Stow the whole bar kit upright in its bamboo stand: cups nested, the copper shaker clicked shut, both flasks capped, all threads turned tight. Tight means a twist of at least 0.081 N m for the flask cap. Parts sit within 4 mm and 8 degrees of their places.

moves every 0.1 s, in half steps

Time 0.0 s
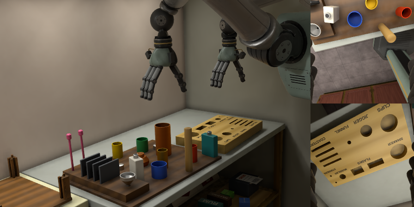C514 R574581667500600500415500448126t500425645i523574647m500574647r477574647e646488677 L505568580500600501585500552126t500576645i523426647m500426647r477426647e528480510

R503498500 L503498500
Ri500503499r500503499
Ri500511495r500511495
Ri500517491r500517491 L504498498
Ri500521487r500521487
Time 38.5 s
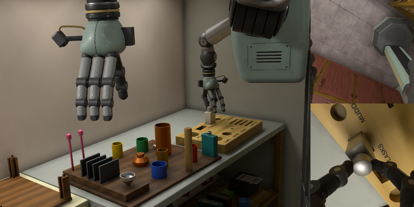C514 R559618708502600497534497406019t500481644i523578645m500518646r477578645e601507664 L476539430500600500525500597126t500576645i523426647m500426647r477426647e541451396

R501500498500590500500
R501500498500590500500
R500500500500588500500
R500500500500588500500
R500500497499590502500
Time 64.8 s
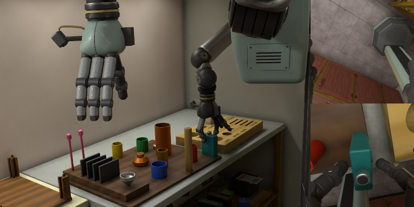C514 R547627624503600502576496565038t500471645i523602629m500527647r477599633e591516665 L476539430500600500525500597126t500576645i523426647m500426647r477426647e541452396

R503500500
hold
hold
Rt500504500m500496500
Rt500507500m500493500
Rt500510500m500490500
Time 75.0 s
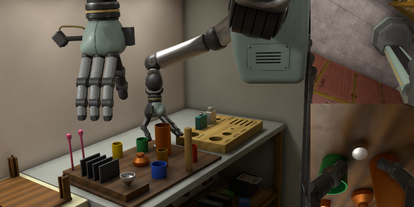C514 R495634649499596472595492470040t500470645i523603629m500528647r477601631e561534658 L476539430500600500525500597126t500576645i523426647m500426647r477426647e542452396

R501500498
R501506498
R503510500499500502500
R503510500
R503508500
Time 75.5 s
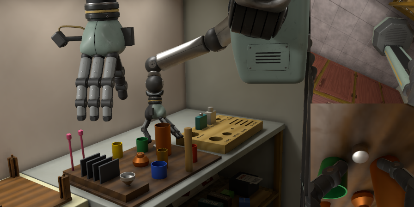C514 R495636649499596471595492470040t500470645i523603629m500528647r477601631e561535657 L476539430500600500525500597126t500576645i523426647m500426647r477426647e541452396

R501508498
R500510500
R502510501
R503510500
R502510497
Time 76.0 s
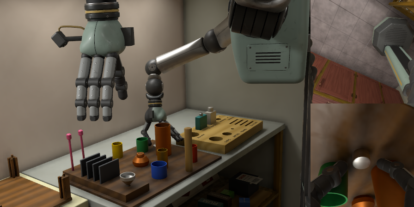C514 R495639649499596471595492470040t500470645i523603629m500528647r477601631e560537656 L476539430500600500525500597126t500576645i523426647m500426647r477426647e541452396

R502510497
R503510500
R503506500
hold
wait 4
R502498501
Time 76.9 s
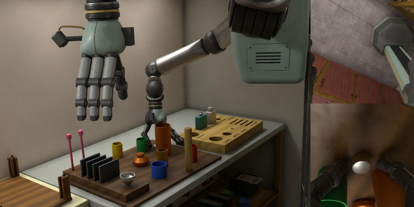C514 R495641649499596472595492470040t500470645i523603629m500528647r477601631e559538656 L476539430500600500525500597126t500576645i523426647m500426647r477426647e541452396

hold
hold
Rm500499500r500502498
Rt500503500m500496500
Rt500507500m500492500
Rt500510500m500490500r500502498
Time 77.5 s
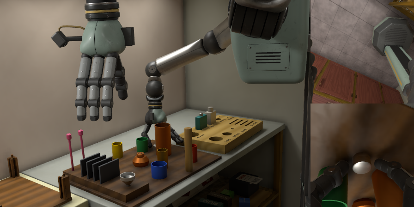C514 R495641649499596472595492470032t500474645i523603629m500523647r477601631e559538656 L476539430500600500525500597126t500576645i523426647m500426647r477426647e541452396

Rt500510500m500494500
Rt500505500m500494500
Rt500500499m500497499
Rt500505498i500497503m500488496r500501499
Rt500511496i500494505m500480492r500498502
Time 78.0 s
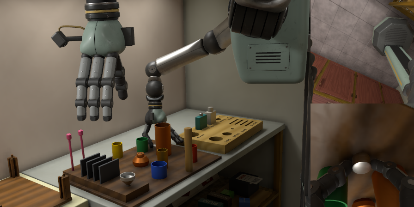C514 R495641649499596472595492470022t500478645i523602630m500518647r477600632e559538656 L476539430500600500525500597126t500576645i523426647m500426647r477426647e541452396

Rt500515495i500494505m500477490r500494504
Ri500494505m500479491r500493505
Rt500516495i500494505m500479491r500493505
Ri500494505r500493504
Ri500493505m500478491r500493504
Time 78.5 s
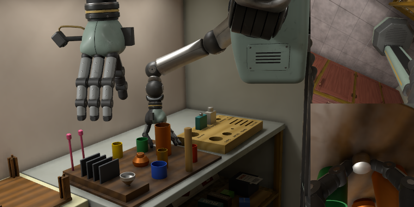C514 R495641649499596472595492470020t500479645i523593637m500517646r477589639e559538656 L476539430500600500525500597126t500576645i523426647m500426647r477426647e541452396

Rt500515494r500493504
Rr500493504
R508488503i500498501r500493504
R514470508500498500500i500497502r500493503
R527452521502494501500
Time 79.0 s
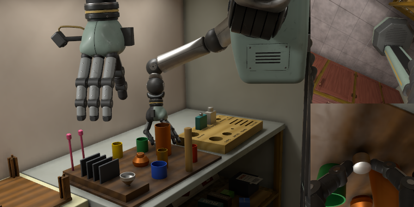C514 R496637651499596472596493471020t500480645i523587641m500517647r477579644e561536657 L476539430500600500525500597126t500576645i523426647m500426647r477426647e541452396

R545438533500490503500
R561434546502484504500
R569436552503480505500i500501500m500477490
R569442555502478507500
R570444556504476508500i500502499
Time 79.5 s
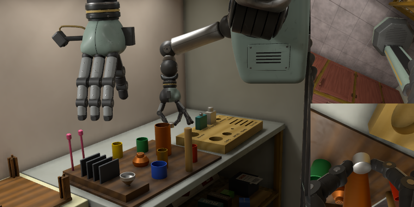C514 R513620664499597474599498488020t500480645i523586642m500517647r477578645e577523664 L476539430500600500525500597126t500576645i523426647m500426647r477426647e541452396

R573446556505474507500
R573448556505472507500
R575456560503472502500
R580468563502472497500
R564482551501478496500
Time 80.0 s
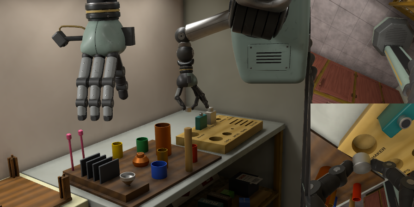C514 R534609681503597478599500514020t500480645i523588640m500517647r477578645e590511665 L476539430500600500525500597126t500576645i523426647m500426647r477426647e541452396

R542490534499486494500
R528496520498492493500
R522498515498494493500
R522496515498494493500e484502500
R522496515499494494500e485492503
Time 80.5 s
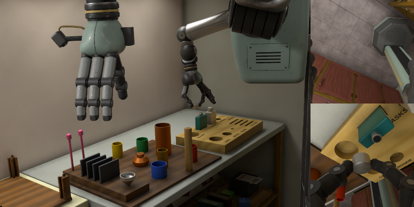C514 R541608687510597476598495521020t500480645i523588640m500517647r477578645e589512665 L476539430500600500525500597126t500576645i523426647m500426647r477426647e541452396

R522496517499494494500e483490502
R528504520498494496500e486496502
R531512522498494496500
R522510515500496497500
hold
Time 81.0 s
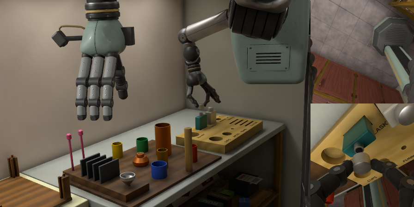C514 R547610692514596475596492526020t500480645i523588640m500517647r477578645e586511666 L476539430500600500525500597126t500576645i523426647m500426647r477426647e541452396

hold
hold
hold
hold
R501498496
hold
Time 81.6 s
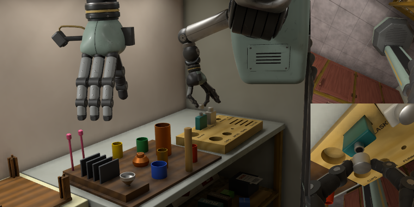C514 R547610692514596475596492526020t500480645i523588640m500517647r477578645e586511666 L476539430500600500525500597126t500576645i523426647m500426647r477426647e541452396

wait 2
R501500498
R501504498
R501508498
R501508498
R500508500
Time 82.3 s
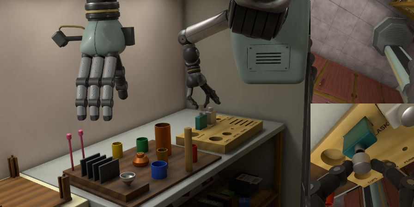C514 R547612692514596475596492526020t500480645i523588640m500517647r477578645e585511666 L476539430500600500525500597126t500576645i523426647m500426647r477426647e541452396

R500508500
R501508498
R501508498
R501508498
R501508498
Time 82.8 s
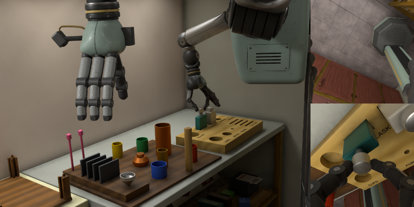C514 R546615692514596475596492526020t500480645i523588640m500517647r477578645e584512666 L476539430500600500525500597126t500576645i523426647m500426647r477426647e541452396

R501508498
R501508498
R502508497
R502510497
R501506498
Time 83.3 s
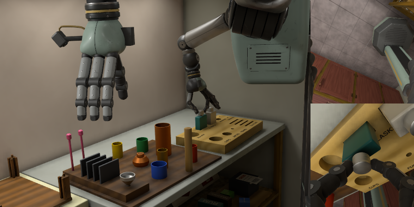C514 R546618692514596475596492526020t500480644i523588640m500518647r477578645e583514665 L476539430500600500525500597126t500576645i523426647m500426647r477426647e541452396

hold
hold
Rt500508497m500487495
R501500498500502500500t500501500m500499500
Rt500499500m500501500
R503500500502500501500
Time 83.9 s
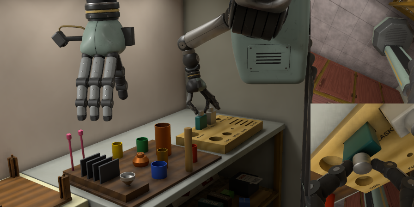C514 R546618692514596475596492525023t500479645i523588640m500519647r477578645e583514665 L476539430500600500525500597126t500576645i523426647m500426647r477426647e541452396

R504500498509498505500t500499500
R504498495518498506500t500499500m500500499
R503496492524498509500t500495500i500501499m500504500r500502499
R503496492523500510500t500491500i500507495m500509500r500512494
R503496492523500510500t500493500i500511492m500507500r500514492
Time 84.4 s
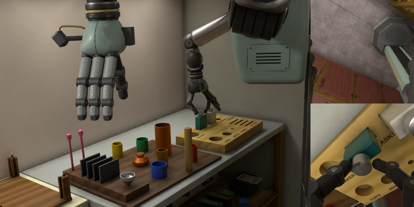C514 R547618691508599491597494526031t500475645i523590639m500523647r477581643e594509665 L476539430500600500525500597126t500576645i523426647m500426647r477426647e541452396

R502498494521500509500t500497500i500511491m500504500r500517490
R501498496513500506500i500506495r500512492
R501498498i500504497r500509494
Ri500503498r500507495
Ri500504496
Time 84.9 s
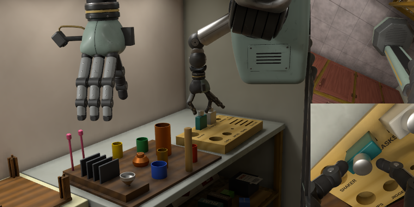C514 R547618691504600501597496525038t500471645i523599632m500527647r477600631e600506664 L476539430500600500525500597126t500576645i523426647m500426647r477426647e541452396

Ri500503497r500502498
Ri500504496r500502498
R502498497t500503500i500504496m500496500r500502498
R504498495500502500500t500507500m500493500
Rt500510500m500490500
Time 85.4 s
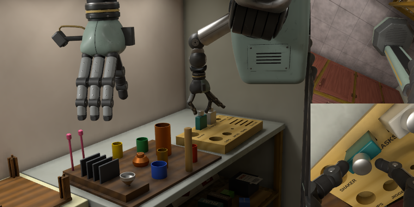C514 R547618691504600501597496525033t500473645i523598633m500524647r477600631e600506664 L476539430500600500525500597126t500576645i523426647m500426647r477426647e541452396

R504498498t500510500m500494500
Rt500505500m500494500
Rt500504498m500492497r500502498
R502500497500502500500t500513494i500502499m500476489r500499500
R501502498500506500500t500523489i500498501m500464480r500496503
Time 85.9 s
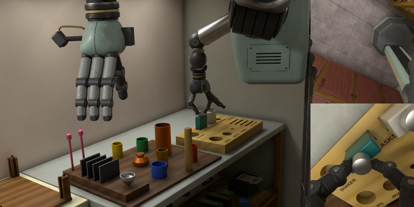C514 R547618690504600501597496524021t500479645i523598633m500518646r477599632e600506664 L476539430500600500525500597126t500576645i523426647m500426647r477426647e541452396

R501500498500520500500t500525488i500495504m500463479r500494505
R501500498500544500500t500526488i500494505m500463479r500495504
R501500498500568500500i500493505r500497502
R503498500500590500500r500497502
R503500500500602500500
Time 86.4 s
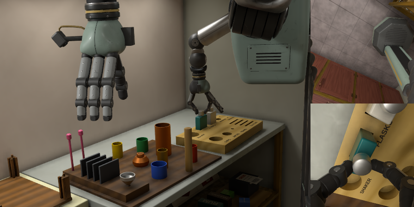C514 R547618690504600499597496474019t500480644i523588640m500517646r477590639e600506664 L476539430500600500525500597126t500576645i523426647m500426647r477426647e541452396

R503500500500608500500r500497502
R504498498500608500500
R503498500500608500500
R501500498500606500500
R501500498500606500500
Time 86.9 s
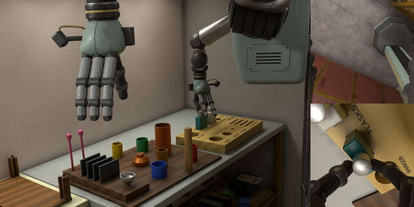C514 R547618691501600496528496404019t500480644i523585643m500517646r477588641e601506664 L476539430500600500525500597126t500576645i523426647m500426647r477426647e541452396

R504498498500606500500
R502500497500608500500
R501500498500606500500
R501498498499608502500
R502500497499606502500
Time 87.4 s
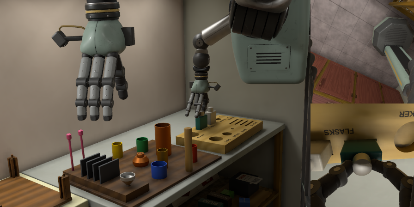C514 R547618691497600497434496425019t500480644i523585643m500517646r477588641e603504664 L476539430500600500525500597126t500576645i523426647m500426647r477426647e541452396

R502500497500606500500
R502498497498606499500
R501498498498606499500
R500500497500608500500
R500500497500606500500e506506499 Le497500500
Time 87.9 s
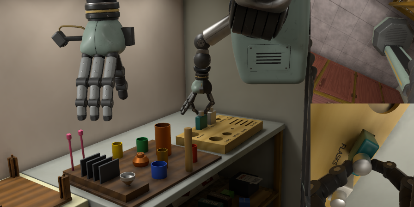C514 R547619691496600501401496516019t500480644i523585643m500517646r477588641e604503663 L476539430500600500525500597126t500576645i523426647m500426647r477426647e541452396

R502498497500606500500
R501498498500608500500
R502500497500608500500
R501498498500606500500
R501498498500598500500
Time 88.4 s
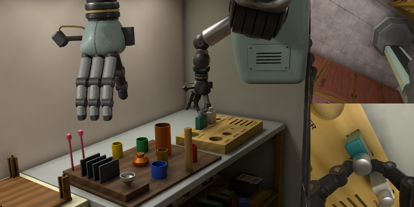C514 R547619691499600504462496592019t500480644i523585643m500517646r477588641e604505663 L476539430500600500525500597126t500576645i523426647m500426647r477426647e541452396

R501498498500580500500
R501498498500554500500
R501498498500524500500
hold
hold
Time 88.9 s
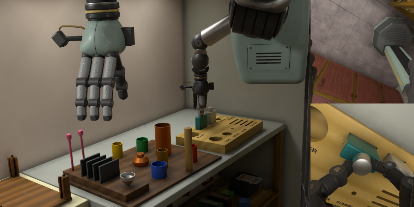C514 R547619691501600504503496600019t500480644i523585643m500517646r477588641e603505664 L476539430500600500525500597126t500576645i523426647m500426647r477426647e541452396

Rt500519492i500503498m500470486
R501498498499502502500t500507498i500501499m500489497
Rt500499500i500501500m500500501
Rm500500499
R501498498m500500499
R501496498500496500500t500499499m500500499
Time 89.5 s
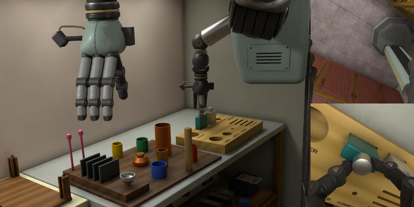C514 R547619690500600503504497600024t500478645i523584643m500520646r477588641e603505664 L476539430500600500525500597126t500576645i523426647m500426647r477426647e541452396

R500494500502476501500t500497500i500504498m500503500r500503498
R500494500502450501500t500492500i500508495m500508500r500507495
R503496500501424498500t500491500i500512492r500508494
R504498498501406498500t500493500m500505500r500508494
R501498498500400500500t500498500i500505496r500509493
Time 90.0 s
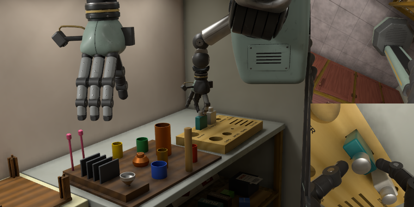C514 R547618691499600504452496588039t500470644i523594636m500527646r477595636e604504663 L476539430500600500525500597126t500576645i523426647m500426647r477426647e541452396

R500498497499400502500i500507494r500507494
R502498497500398500500i500506495
R501498498502398501500
R501498498502398501500i500503497r500502498
R501498498500400500500i500501499
